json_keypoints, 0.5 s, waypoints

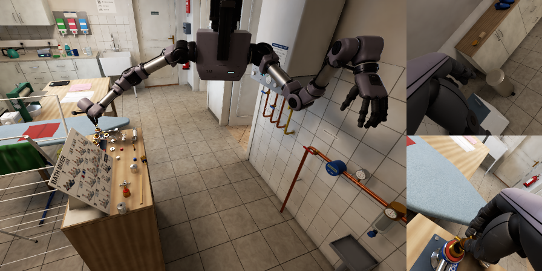R 60 -838 137, -9 -2 -100, -93 -35 9, 1, tips 15 39 123, 21 57 125, 5 53 125, -12 43 56, -28 40 51. L 593 425 530, 0 0 -100, -100 0 0, 96, tips 15 12 123, 26 -105 124, 5 -106 125, -16 -106 122, -40 -102 103. Base. Camera 1186 -86 831, -83 0 -57, -2 100 3
{"right": {"points": [71.2, -835.3, 256.9, 70.4, -834.2, 136.4, 50.5, -841.6, 138.4], "thumb": [15.5, 38.7, 123.4], "index": [21.3, 56.7, 125.2], "middle": [5.0, 53.3, 124.9], "ring": [-11.8, 43.1, 55.9], "little": [-27.7, 40.1, 50.6]}, "left": {"points": [592.6, 424.7, 649.9, 534.6, 424.8, 529.8, 650.6, 424.8, 529.9], "thumb": [15.0, 12.0, 123.1], "index": [25.9, -105.4, 124.4], "middle": [5.0, -106.2, 125.3], "ring": [-16.1, -106.3, 121.7], "little": [-39.7, -102.0, 103.2]}, "base": [0.0, 0.0, 0.000]}

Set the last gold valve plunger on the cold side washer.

{"right": {"points": [72.7, -834.9, 230.6, 70.0, -834.9, 110.2, 51.4, -841.8, 112.3], "thumb": [17.5, 61.8, 113.3], "index": [20.3, 41.7, 119.2], "middle": [5.0, 41.4, 118.1], "ring": [-11.7, 43.2, 56.0], "little": [-27.5, 39.8, 51.1]}, "left": {"points": [592.5, 424.8, 649.8, 534.5, 424.8, 529.8, 650.5, 424.8, 529.8]}, "base": [0.2, 0.1, 0.000]}
